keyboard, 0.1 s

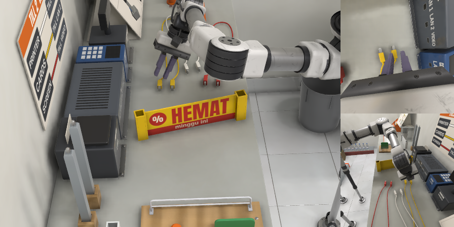R -76 999 1243, -43 85 -31, -89 -45 -1, 20. Base. Camera 1049, -3 69 73, 100 5 0

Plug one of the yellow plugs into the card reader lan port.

> d1 f7 s1 e1
